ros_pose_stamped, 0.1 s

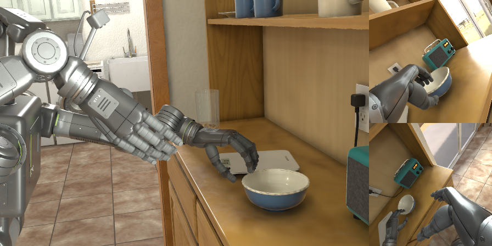R 390 -378 252, 58 62 -53, 45 -78 -43, 96, tips 15 -12 123, 21 106 124, 4 106 125, -13 107 122, -28 104 102. L 596 -210 74, 44 -34 -83, -66 50 -56, 39, tips 15 -20 124, 21 -74 125, 4 -74 125, -12 -74 122, -28 -75 109. Camera 320 -1119 438, 16 96 -24, 98 -18 -7
right_pose: {position: {x: 0.3900, y: -0.3779, z: 0.2515}, orientation: {x: -0.865, y: -0.124, z: -0.380, w: 0.305}}
right_gripper: {position: 0.0960}
right_thumb: {thumb_x: 0.0149, thumb_y: -0.0120, thumb_z: 0.1231}
right_index: {index_x: 0.0211, index_y: 0.1056, index_z: 0.1242}
right_middle: {middle_x: 0.0039, middle_y: 0.1063, middle_z: 0.1253}
right_ring: {ring_x: -0.0126, ring_y: 0.1067, ring_z: 0.1216}
right_little: {little_x: -0.0282, little_y: 0.1043, little_z: 0.1022}
left_pose: {position: {x: 0.5961, y: -0.2102, z: 0.0739}, orientation: {x: -0.424, y: 0.858, z: -0.262, w: 0.127}}
left_gripper: {position: 0.0388}
left_thumb: {thumb_x: 0.0148, thumb_y: -0.0197, thumb_z: 0.1242}
left_index: {index_x: 0.0209, index_y: -0.0735, index_z: 0.1254}
left_middle: {middle_x: 0.0041, middle_y: -0.0735, middle_z: 0.1251}
left_ring: {ring_x: -0.0124, ring_y: -0.0743, ring_z: 0.1217}
left_little: {little_x: -0.0277, little_y: -0.0747, little_z: 0.1090}

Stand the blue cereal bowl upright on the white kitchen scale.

right_pose: {position: {x: 0.3898, y: -0.3778, z: 0.2517}, orientation: {x: -0.865, y: -0.124, z: -0.380, w: 0.304}}
left_pose: {position: {x: 0.5997, y: -0.2137, z: 0.0525}, orientation: {x: -0.424, y: 0.857, z: -0.262, w: 0.128}}
left_gripper: {position: 0.0316}
left_thumb: {thumb_x: 0.0148, thumb_y: -0.0227, thumb_z: 0.1242}
left_index: {index_x: 0.0209, index_y: -0.0685, index_z: 0.1254}
left_middle: {middle_x: 0.0041, middle_y: -0.0685, middle_z: 0.1251}
left_ring: {ring_x: -0.0124, ring_y: -0.0693, ring_z: 0.1217}
left_little: {little_x: -0.0277, little_y: -0.0704, little_z: 0.1090}
